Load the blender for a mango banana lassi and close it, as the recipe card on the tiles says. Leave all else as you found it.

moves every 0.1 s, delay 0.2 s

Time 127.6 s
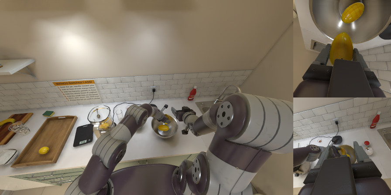C543 R552625358491547588599500510071e547538275 L544693378550582529448501586072e490599319 E494543

L498540499
L498541499
L499537499
L499523500
hold
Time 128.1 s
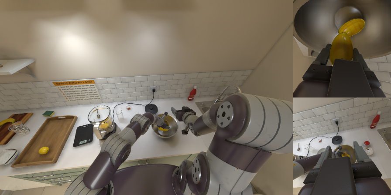C543 R552625358491547588599500510071e547538275 L544713378549582529449500586072e491615320 E494543

L498500499
hold
hold
hold
hold
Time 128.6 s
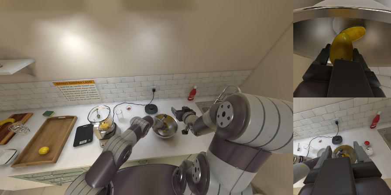C543 R552625358491547588599500510071e547538275 L544719378549582530448500586072e491621320 E494543

hold
L498499499
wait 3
L499499499500500500518
hold
hold
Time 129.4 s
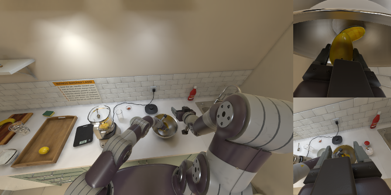C543 R552625358491547588599500510071e547538275 L544719378550582530448500586072e490621320 E494543

L499499498
hold
hold
L499490499
L499475499
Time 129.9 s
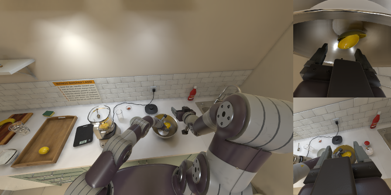C543 R552625358491547588599500510071e547538275 L544719378549582529448500586090e490621320 E494543

L499463499
L498461498
L498461498
L499461498
L500466498498497498500
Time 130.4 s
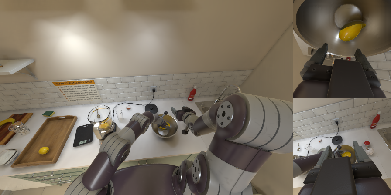C543 R552625358491547588599500510071e547538275 L544706378550582530448500586090e490609319 E494543

L500475498494492494500
L499481498491489492497
L498484499490488491500
L496484499490487490500
L494484500491487490500
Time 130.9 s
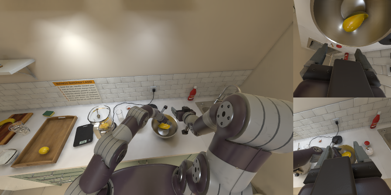C543 R552625358491547588599500510071e547538276 L544690378552580529440511579087e488595318 E494543

L491484501491487491497
L489485500490487491500
L488484501490487491500
L487486501491487491500
L485486502491487491497
